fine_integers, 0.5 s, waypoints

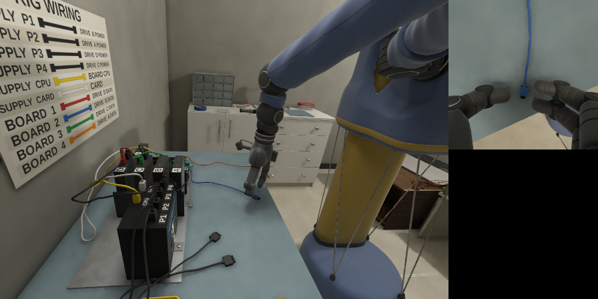R 225 -735 838, -2 -4 -100, -87 49 0, 30, tips 0 -29 158, 15 24 160, -15 24 160. Base. Camera 787 -901 1231, -91 9 -41, 7 100 7
22529,-73529,83815,15617,-26775,382,3041,0,-2887,15847,1517,2423,15997,-1517,2385,16003,0,0,0

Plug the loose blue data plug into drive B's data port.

22084,-73348,80352,15499,-26856,500,2514,0,-2474,15846,1517,2319,15999,-1517,2281,16002,-4,-4,-4
